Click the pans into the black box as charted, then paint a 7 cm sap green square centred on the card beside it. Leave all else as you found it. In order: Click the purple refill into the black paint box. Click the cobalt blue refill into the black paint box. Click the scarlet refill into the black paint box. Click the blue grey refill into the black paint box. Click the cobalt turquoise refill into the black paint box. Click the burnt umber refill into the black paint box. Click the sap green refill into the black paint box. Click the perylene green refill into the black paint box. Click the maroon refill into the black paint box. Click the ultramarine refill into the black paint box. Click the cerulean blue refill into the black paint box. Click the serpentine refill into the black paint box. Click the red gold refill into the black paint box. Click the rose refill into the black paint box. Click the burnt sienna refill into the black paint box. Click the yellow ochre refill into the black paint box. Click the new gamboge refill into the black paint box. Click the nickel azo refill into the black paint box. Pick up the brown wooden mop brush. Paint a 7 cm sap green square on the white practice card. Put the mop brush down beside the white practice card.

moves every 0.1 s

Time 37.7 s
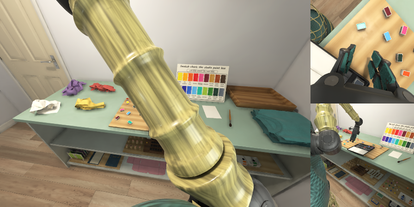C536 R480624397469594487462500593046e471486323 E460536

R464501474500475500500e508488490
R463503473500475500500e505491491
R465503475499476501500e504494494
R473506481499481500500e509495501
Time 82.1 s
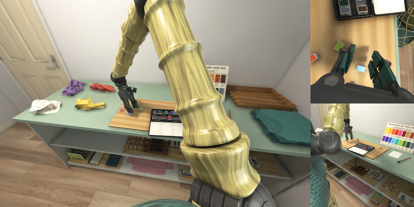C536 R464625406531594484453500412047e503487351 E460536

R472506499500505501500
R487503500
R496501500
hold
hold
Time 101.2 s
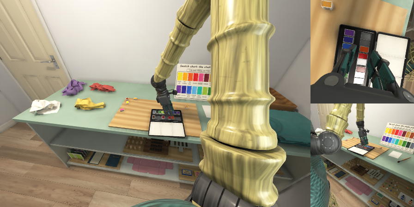C536 R523625397534594494480501402043e542472340 E460536

R445497511500519501500
R444498511500519501500
R445499512499520501500
R445499512499520501503
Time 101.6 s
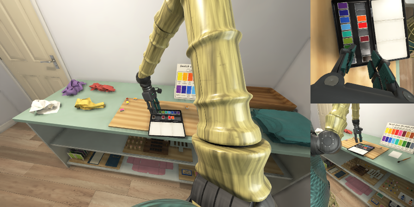C536 R499624402530594483452500412046e527477346 E460536

R444500512500520501500
R445500511500520501500e469517512
R445501512500520501500e471518512
R445501512500520501500e470518511
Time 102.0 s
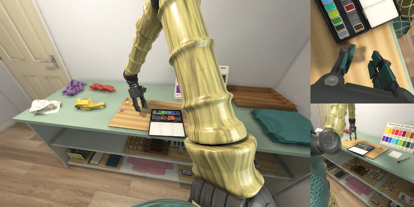C536 R475624408524594475428500431046e513484351 E460536

R445502512500520500500e469519510
R445502512500520500500
R445504513501520501500
R447505513501519501500
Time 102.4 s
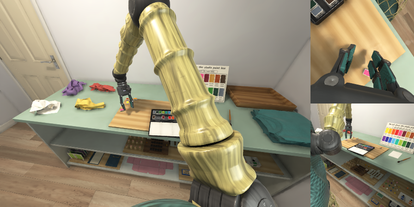C536 R451625413516594470411501455046e498494355 E460536

R459505509500515501500
R473505506500510501500
R488503503
R497501501501502501500
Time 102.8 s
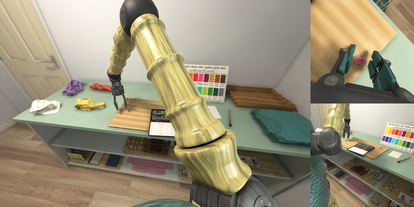C536 R441627415512594468406501466046e491500357 E460536

hold
hold
R500507501500499500500
R500514501
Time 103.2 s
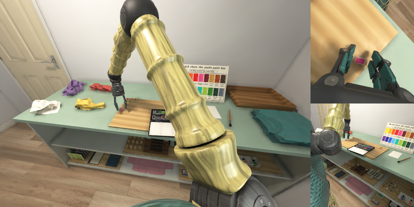C536 R441629415512594468406500466046e491500357 E460536

R500514500
R500509500
R500503499
hold
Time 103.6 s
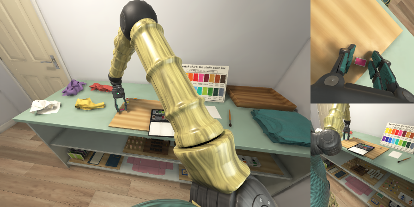C536 R441633415512594468406500466046e490503359 E460536

hold
R500500500500500500472
hold
hold
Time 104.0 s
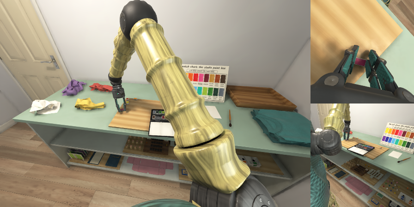C536 R441633415512594468406500466030e490503359 E460536

hold
hold
hold
R500488500
R502477499500499500500
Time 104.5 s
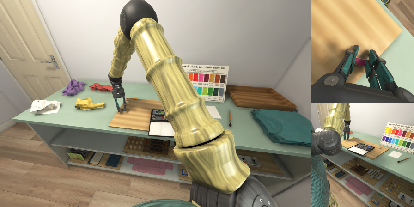C536 R441632415512594468406500466029e490502358 E460536

R510479496500496500500
R521489494500492500500
R536494492500486500500
R549495488500480500500
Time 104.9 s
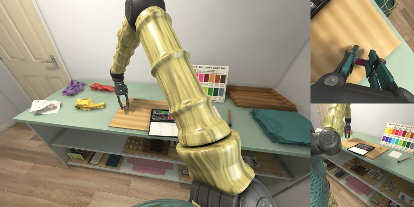C536 R450625413515594470411500455029e497495355 E460536

R555495485500478499500
R556496485500478499500
R556498486500477499500
R556499487500477499500
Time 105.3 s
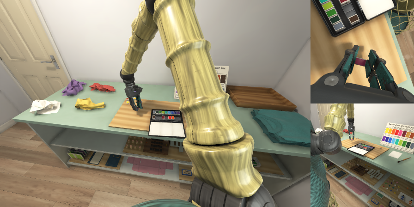C536 R474624407524594477431500427029e511485351 E460536

R557499486500477499500e534483490
R556499486500477499500e535484489
R556500487500477499500e534484487
R555501487500477499500e532485486
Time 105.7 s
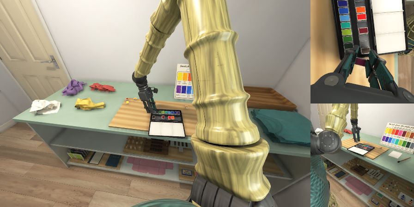C536 R499623401530594486460499408029e527477346 E460536

R555502486500477499500e532486486
R553503487501478498500e529488486
R542504490501483499500e521492490
R528505493500489499500e512496494
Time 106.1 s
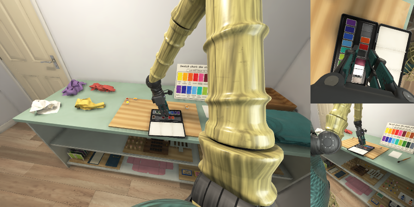C536 R521625396533594497490500400029e540472341 E460536

R514503497500495499500
hold
hold
hold
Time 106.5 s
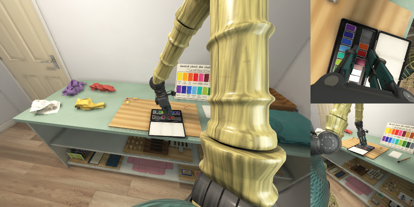C536 R524626395534594498495500400029e542471340 E460536

R500506500
R500511500
R500512500
R500510500
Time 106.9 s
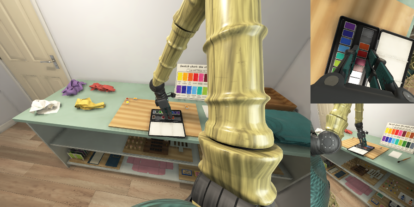C536 R525630395534594498495500400029e540473343 E460536

R500510500
R500510500
R500509500
hold
